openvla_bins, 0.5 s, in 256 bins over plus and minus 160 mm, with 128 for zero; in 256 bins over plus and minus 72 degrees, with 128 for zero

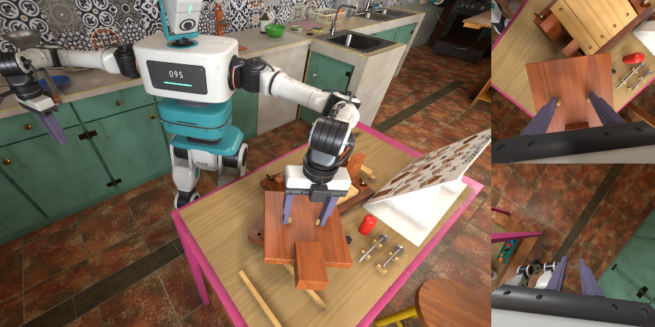R -654 -86 823, -1 74 68, -87 -34 36, 30. L 148 141 594, -1 74 68, 100 4 -3, 82. Base. Camera 678, 1 -73 -68

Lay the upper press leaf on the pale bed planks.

128 128 128 128 128 128 59 160 85 175 128 153 151 143 128 128 128
